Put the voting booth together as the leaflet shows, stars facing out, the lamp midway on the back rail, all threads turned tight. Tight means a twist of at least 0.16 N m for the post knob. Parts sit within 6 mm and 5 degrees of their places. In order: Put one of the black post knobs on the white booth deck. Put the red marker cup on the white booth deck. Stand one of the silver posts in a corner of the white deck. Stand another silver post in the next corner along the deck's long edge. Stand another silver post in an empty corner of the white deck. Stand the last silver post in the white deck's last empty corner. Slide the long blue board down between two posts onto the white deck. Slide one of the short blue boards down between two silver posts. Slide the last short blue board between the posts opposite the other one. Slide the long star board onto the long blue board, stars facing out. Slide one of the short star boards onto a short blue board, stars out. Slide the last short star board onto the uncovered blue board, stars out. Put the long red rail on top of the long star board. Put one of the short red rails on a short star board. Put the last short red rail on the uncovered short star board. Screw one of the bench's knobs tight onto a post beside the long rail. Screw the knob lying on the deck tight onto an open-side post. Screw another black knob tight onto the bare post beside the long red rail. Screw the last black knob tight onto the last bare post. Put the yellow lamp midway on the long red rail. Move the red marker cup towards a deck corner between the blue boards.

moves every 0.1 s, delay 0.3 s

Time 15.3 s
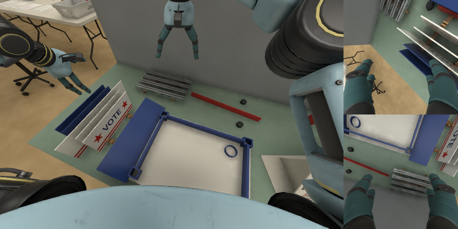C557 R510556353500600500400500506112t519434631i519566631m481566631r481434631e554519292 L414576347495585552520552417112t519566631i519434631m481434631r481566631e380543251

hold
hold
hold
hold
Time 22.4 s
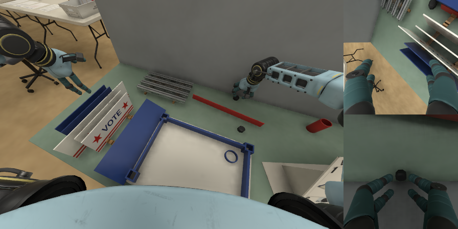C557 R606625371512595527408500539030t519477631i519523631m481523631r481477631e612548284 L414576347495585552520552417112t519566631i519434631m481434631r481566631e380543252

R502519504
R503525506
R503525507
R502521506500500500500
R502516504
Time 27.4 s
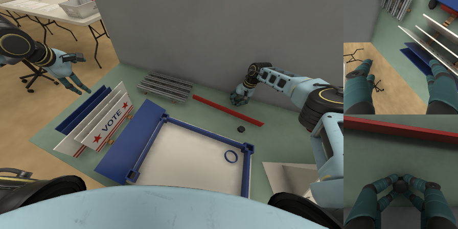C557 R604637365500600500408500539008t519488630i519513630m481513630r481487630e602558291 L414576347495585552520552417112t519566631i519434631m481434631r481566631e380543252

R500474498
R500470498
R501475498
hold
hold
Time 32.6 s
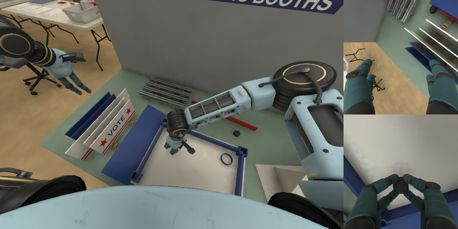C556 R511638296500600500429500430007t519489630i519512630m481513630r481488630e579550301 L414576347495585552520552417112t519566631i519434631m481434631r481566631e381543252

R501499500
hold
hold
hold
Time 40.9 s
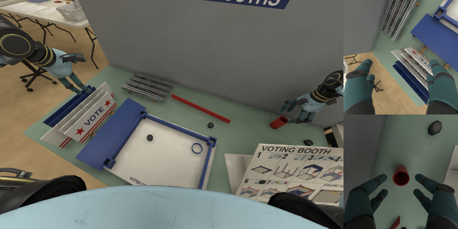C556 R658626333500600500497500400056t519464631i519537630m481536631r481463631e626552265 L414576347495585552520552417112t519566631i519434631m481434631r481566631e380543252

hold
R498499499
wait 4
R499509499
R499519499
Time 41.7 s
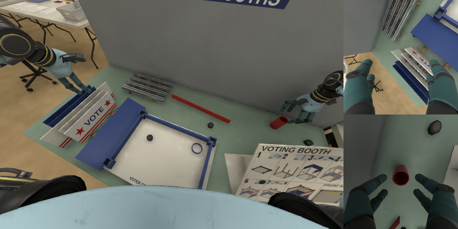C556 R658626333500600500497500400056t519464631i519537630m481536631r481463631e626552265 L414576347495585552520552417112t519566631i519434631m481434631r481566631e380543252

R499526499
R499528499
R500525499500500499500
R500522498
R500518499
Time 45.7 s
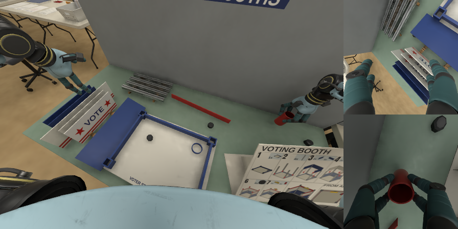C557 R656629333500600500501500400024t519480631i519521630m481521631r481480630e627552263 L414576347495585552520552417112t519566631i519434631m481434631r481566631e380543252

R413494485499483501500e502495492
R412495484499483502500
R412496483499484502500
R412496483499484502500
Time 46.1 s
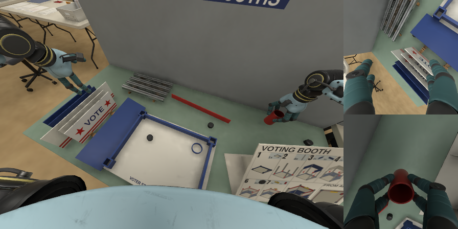C556 R631621329501600500521500402024t519480631i519521630m481521631r481480630e631550254 L414576347495585552520552417112t519566631i519434631m481434631r481566631e380543252

R413497482500484501500
R413497482500484501500
R413496482500484501500e484490536
R413496481499484501500
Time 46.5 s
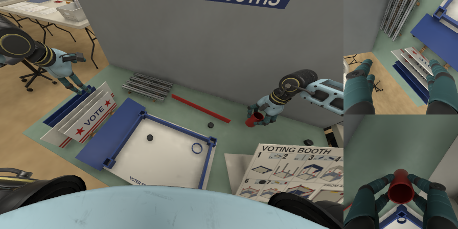C556 R604619324501600500539500408024t519480631i519521630m481521631r481480630e631549254 L414576347495585552520552417112t519566631i519434631m481434631r481566631e380543252

R413495481499485502500
R413495480499485502500
R413495480499484502500e460489552
R414495480500484501500
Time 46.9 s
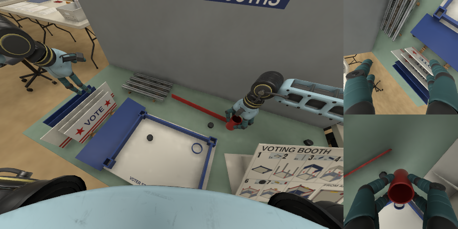C556 R576618319501600500554500416024t519480631i519521630m481521631r481480630e627546264 L414576347495585552520552417112t519566631i519434631m481434631r481566631e380543252

R414495479500484501500
R414495479500483501500
R413496478500483501500
R413497478499482502500
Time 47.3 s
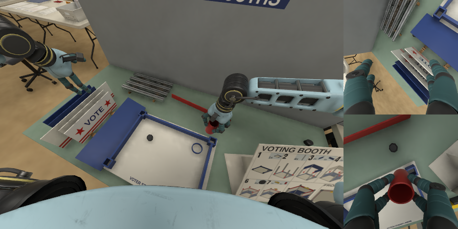C556 R549617313501600500568499426024t519480631i519521630m481521631r481480630e615543280 L414576347495585552520552417112t519566631i519434631m481434631r481566631e381543252

R414500478500481502500
R424509479500481502500e429506523
R441524482500482502500i501481493m501479492e441515516
R462535487500486501500e458519510
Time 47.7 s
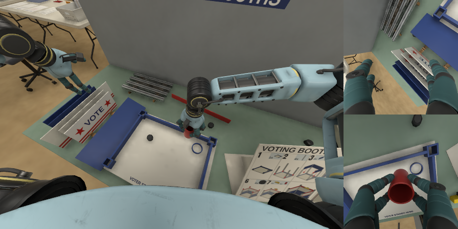C557 R522615307501600500580499440024t519480631i519521630m481521631r481480630e595541295 L414576347495585552520552417112t519566631i519434631m481434631r481566631e381543252

R481538493e476521505
R493531496e488517503
R498520498e496511501
hold
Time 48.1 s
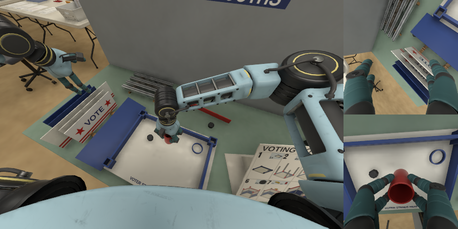C556 R503619302501600500589499455024t519480631i519521630m481521631r481480630e575545302 L414576347495585552520552417112t519566631i519434631m481434631r481566631e381542252

R500504498500500501500
hold
hold
hold
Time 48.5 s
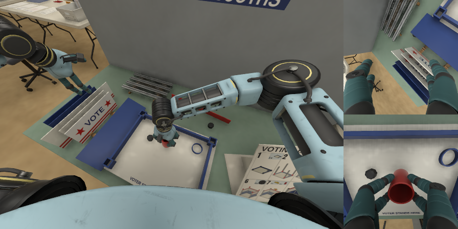C557 R499629301501600500592499460024t519480631i519521630m481521631r481480630e571549302 L414577347495585552520552417112t519566631i519434631m481434631r481566631e381543252

hold
R501499499
Ri501482494m501479492r501519493
R502499499
Ri501482494m501479492r501519493
Ri501481493m501479492r501519493
R501500499
hold
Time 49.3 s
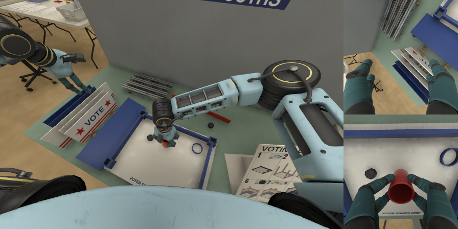C556 R499629301500600500592500460024t519481631i519521630m481521631r481480630e572550302 L414577347495585552520552417112t519566631i519434631m481434631r481566631e381543252

R500501499
R500507499i501481493m501479492r501519493
R500513498i501481493m501479492r501519493
R500517498i501481493m501479492r501519493
R501517498i501481493m501479492r501519493
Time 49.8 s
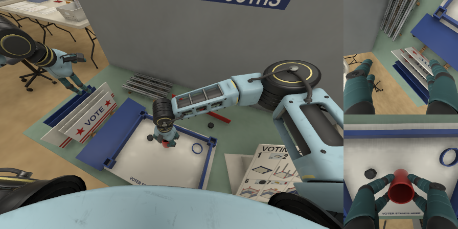C556 R499630301500600500592500460024t519481631i519521630m481521631r481480630e572550302 L414577347495585552520552417112t519566631i519434631m481434631r481566631e381543252

R501515499i501481493m501479492r501519493
R501512499i501481493m501479492r501519493
Ri501481493m501479492r501519493
Ri501481493m501479492r501519493
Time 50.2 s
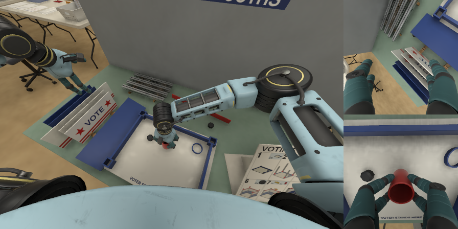C557 R499635300500600500592500460024t519481631i519521630m481521631r481480630e571552302 L414577347495585552520552417112t519566631i519434631m481434631r481566631e381543252

Ri501481493m501479492r501519493
Ri502481493m501479492r502519493
Ri502481493m502479492r502519493
Ri502481493m502479492r502519493
Rt499507498i501490497m501489497r501510497
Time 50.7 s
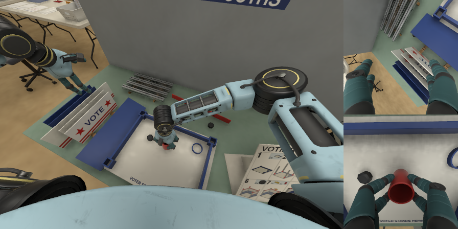C556 R499637300500600500592500460025t519480631i519521631m481522631r481479631e570554302 L414577347495585552520552417112t519566631i519434631m481434631r481566631e381543252

Rt500499500i500501500m500499500r500501500
Rt500498500i500502500m500502500r500498500
Rt500496500i500504500m500504500r500496500
Rt500489500i500510500m500510500r500490500
Rt500483500i500516500m500516500r500484500
R501493499t500487500i500511500m500511500r500487500
R501481499t500494500i500506500m500506500r500493500
R503468499501502500500
R507459500503506500500
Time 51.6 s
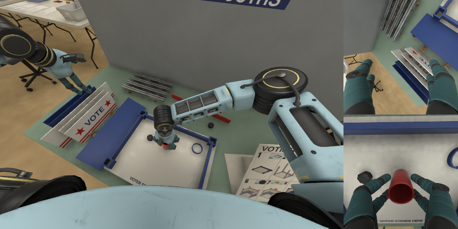C556 R499637300500600500592500460045t519469631i519530631m481530631r481471631e570554302 L414577347495585552520552417112t519566631i519434631m481434631r481566631e381543252

R520455503505513500500
R539455508507520499500
R558458514509525499500
R570463517509527500500
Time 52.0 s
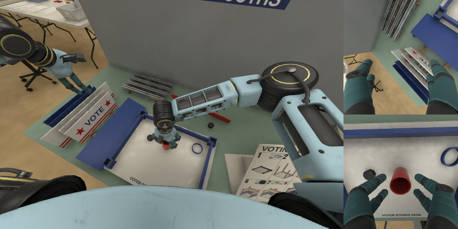C557 R500629300500600501591500458057t519463631i519536631m481536631r481464631e572549302 L414577347495585552520552417112t519566631i519434631m481434631r481566631e381543252

R576467518510527501500e569476466
R578470519510525501500
R579471520510524501500
R579472520509523501500
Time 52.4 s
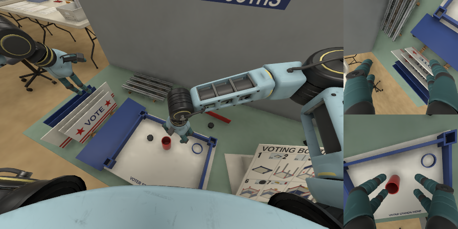C556 R515616305501600510578506438056t519463631i519536631m481536631r481464631e588540298 L414577347495585552520552417112t519566631i519434631m481434631r481566631e381543252

R579472521509522501500
R580472521509521502500
R579472521510520502500
R579472521510520502500
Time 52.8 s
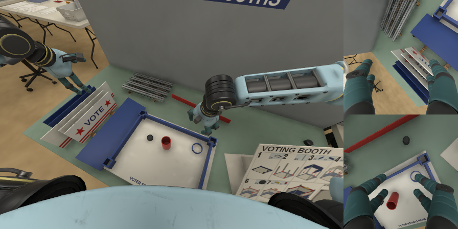C556 R539606312502598520558515420056t519463631i519536631m481536631r481464631e611536283 L414576347495585552520552417112t519566631i519434631m481434631r481566631e381543252

R579471522510519503500
R579471523510519503500
R579470523511519504500
R578469523511519504500
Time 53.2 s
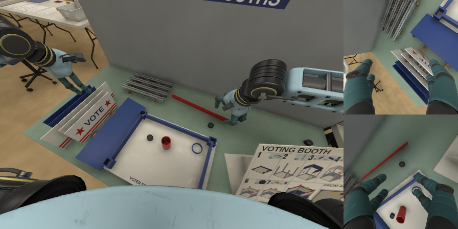C556 R564597319504595530539526411056t519463631i519536631m481536631r481464631e626539263 L414576347495585552520552417112t519566631i519434631m481434631r481566631e380543252

R574469522512518504500
R569470521511517504500
R558474517511515504500
R545479513510513504500
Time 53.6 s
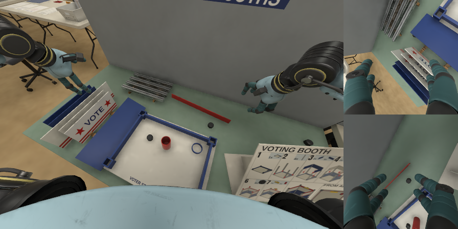C556 R588587327506592539519537409056t519463631i519536631m481536631r481464631e633545247 L414576347495585552520552417112t519566631i519434631m481434631r481566631e380543252

R530486509508510503500
R517492504506507502500
hold
hold
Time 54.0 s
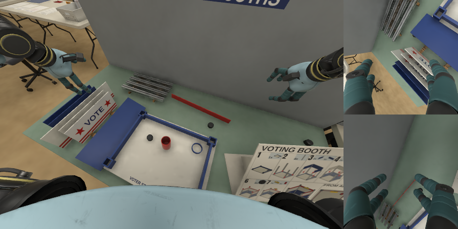C556 R608579334509587548501548412056t519463631i519536631m481536631r481464631e634548240 L414576347495585552520552417112t519566631i519434631m481434631r481566631e380543252

hold
hold
B501503496
B506512484
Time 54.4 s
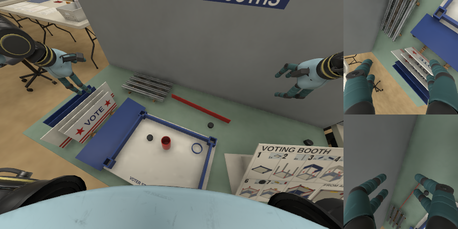C556 R612577335510585552495552415056t519463631i519536631m481536631r481464631e634549238 L414576347495585552520552417112t519566631i519434631m481434631r481566631e380543252

B512524466
B518536450
R495499502 B522544439
B525549433
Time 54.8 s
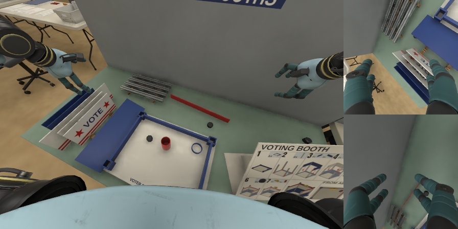C556 R612577336510585552494553415056t519463631i519536631m481536631r481464631e634549240 L413576347494585552519552417112t519566631i519434631m481434631r481566631e380543251

B525548432
B523544438
R502500499500500500500 B519536449
B513525464
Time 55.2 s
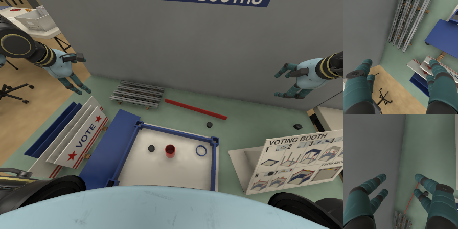C556 R612577336510585552495553415056t519463631i519536631m481536631r481464631e637549241 L414576347495585552520552417112t519566631i519434631m481434631r481566631e383543248

B506512482
hold
hold
hold
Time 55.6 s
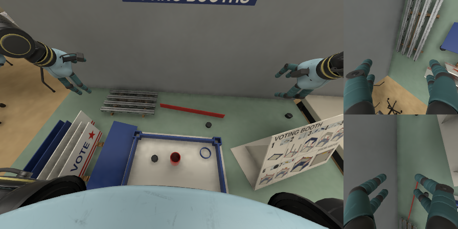C557 R612576335511585552495552415056t519463631i519536631m481536631r481464631e636549238 L414577347495586552520551417112t519566631i519434631m481434631r481566631e382542250

hold
hold
hold
hold
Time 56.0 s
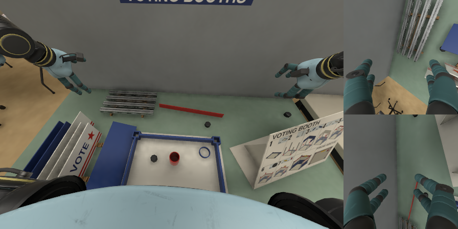C556 R612577336510585552495553415056t519463631i519536631m481536631r481464631e633549239 L413576347495585552520552417112t519566631i519434631m481434631r481566631e380543253

hold
hold
hold
L491512503500507497500t500497500i500504500m500504500r500496500
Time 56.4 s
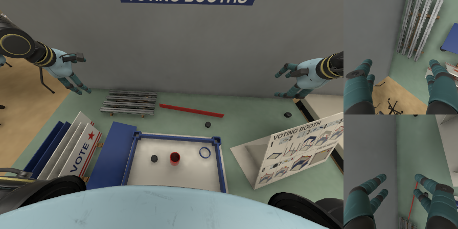C556 R612577336510585552495552415056t519463631i519536631m481536631r481464631e634549238 L414576347495585552520552417112t519566631i519434631m481434631r481566631e380543252

L482527507499515494500t500488500i500512500m500512500r500488500
L474549511498523492500t500488500i500512500m500512500r500488500
L472564514497527492500t500489500i500511500m500511500r500489500
L480571514493524496500t500489500i500511500m500511500r500489500e507540510
